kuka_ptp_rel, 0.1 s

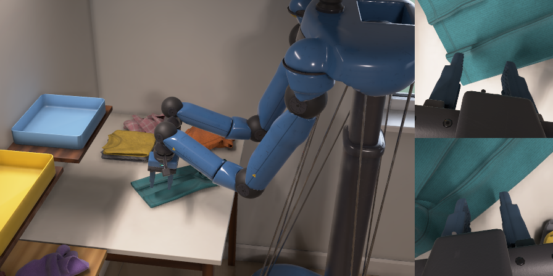R joints -13 17 97 2 -110 -80, 531 -107 67, 6 5 -100, 100 6 7, 39. L joints -22 18 94 3 -103 -60, 534 21 63, 13 -11 -99, -98 -13 -12, 49. Torso joints 646. Base. Camera 139 1630 1232, 12 -85 -51, -99 -15 0

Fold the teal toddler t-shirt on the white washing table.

R: PTP_REL {A1 -0.46, A2 2.10, A3 -3.52, A4 -0.04, A5 0.53, A6 -3.20}
R: GRIP(41.5)
L: PTP_REL {A1 0.59, A2 0.48, A3 -0.84, A4 0.20, A5 -0.41, A6 2.73}
